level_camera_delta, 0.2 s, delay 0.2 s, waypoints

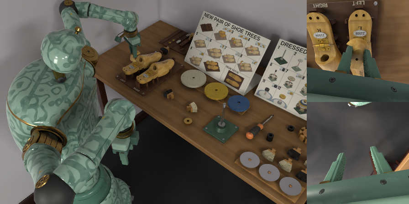R -139 862 620, -1 100 0, 20 0 98, 53. L -164 988 1361, 0 100 0, -48 0 87, 23. Base. Camera 1982, -4 71 71, 100 6 0

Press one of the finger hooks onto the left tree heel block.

R500500500500501500500 L466514476500474499490 B500500500
